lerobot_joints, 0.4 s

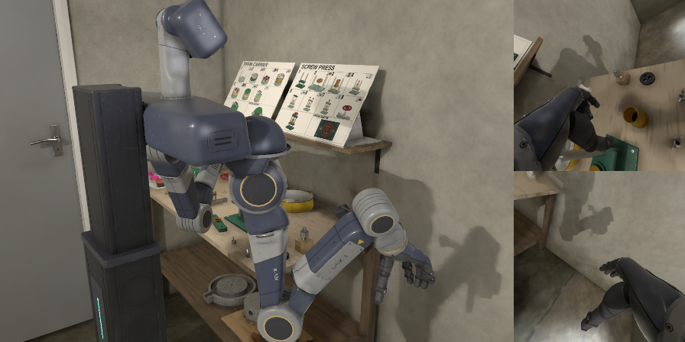R joints 33 13 16 129 26 -114 -33, 341 -355 163, 0 0 -100, 100 0 0, 96, tips 15 -12 123, 21 106 124, 4 106 125, -13 107 122, -28 104 102. L joints 30 32 1 98 40 -110 -64, 477 309 159, 13 6 -99, -63 78 -4, 43, tips 15 -7 124, 15 -86 125, 6 -44 74, -10 -40 66, -21 -39 59. Torso joints 559. Base. Camera -364 -814 656, 57 77 -28, 80 -60 -1
{"right_j1.pos": 32.8, "right_j2.pos": 13.3, "right_j3.pos": 16.2, "right_j4.pos": 128.9, "right_j5.pos": 25.9, "right_j6.pos": -113.8, "right_j7.pos": -32.9, "right_grip.pos": 100, "right_thumb_x.pos": 14.9, "right_thumb_y.pos": -11.9, "right_thumb_z.pos": 123.1, "right_index_x.pos": 21.1, "right_index_y.pos": 105.6, "right_index_z.pos": 124.2, "right_middle_x.pos": 3.9, "right_middle_y.pos": 106.2, "right_middle_z.pos": 125.3, "right_ring_x.pos": -12.6, "right_ring_y.pos": 106.7, "right_ring_z.pos": 121.6, "right_little_x.pos": -28.2, "right_little_y.pos": 104.4, "right_little_z.pos": 102.2, "left_j1.pos": 30.2, "left_j2.pos": 31.8, "left_j3.pos": 1.0, "left_j4.pos": 98.2, "left_j5.pos": 40.2, "left_j6.pos": -110.1, "left_j7.pos": -63.7, "left_grip.pos": 44, "left_thumb_x.pos": 15.1, "left_thumb_y.pos": -7.3, "left_thumb_z.pos": 124.0, "left_index_x.pos": 14.9, "left_index_y.pos": -86.0, "left_index_z.pos": 125.5, "left_middle_x.pos": 6.4, "left_middle_y.pos": -43.6, "left_middle_z.pos": 74.0, "left_ring_x.pos": -10.0, "left_ring_y.pos": -40.3, "left_ring_z.pos": 65.7, "left_little_x.pos": -21.2, "left_little_y.pos": -38.8, "left_little_z.pos": 59.4, "t1.pos": 559.4, "forward.pos": 0.0, "left.pos": 0.0, "turn_left.pos": 0.0}

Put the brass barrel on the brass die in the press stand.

{"right_j1.pos": 32.8, "right_j2.pos": 13.3, "right_j3.pos": 16.2, "right_j4.pos": 128.9, "right_j5.pos": 25.9, "right_j6.pos": -113.7, "right_j7.pos": -32.9, "right_grip.pos": 100, "right_thumb_x.pos": 14.9, "right_thumb_y.pos": -11.9, "right_thumb_z.pos": 123.1, "right_index_x.pos": 21.1, "right_index_y.pos": 105.6, "right_index_z.pos": 124.3, "right_middle_x.pos": 3.9, "right_middle_y.pos": 106.2, "right_middle_z.pos": 125.3, "right_ring_x.pos": -12.6, "right_ring_y.pos": 106.7, "right_ring_z.pos": 121.6, "right_little_x.pos": -28.2, "right_little_y.pos": 104.3, "right_little_z.pos": 102.2, "left_j1.pos": 29.2, "left_j2.pos": 24.5, "left_j3.pos": -2.5, "left_j4.pos": 95.6, "left_j5.pos": 40.1, "left_j6.pos": -107.3, "left_j7.pos": -74.7, "left_grip.pos": 45, "left_thumb_x.pos": 15.1, "left_thumb_y.pos": -7.4, "left_thumb_z.pos": 124.0, "left_index_x.pos": 14.6, "left_index_y.pos": -85.9, "left_index_z.pos": 125.4, "left_middle_x.pos": 6.4, "left_middle_y.pos": -43.6, "left_middle_z.pos": 74.2, "left_ring_x.pos": -10.1, "left_ring_y.pos": -40.1, "left_ring_z.pos": 65.4, "left_little_x.pos": -20.9, "left_little_y.pos": -38.9, "left_little_z.pos": 59.4, "t1.pos": 559.5, "forward.pos": 0.1, "left.pos": 0.0, "turn_left.pos": 0.0}
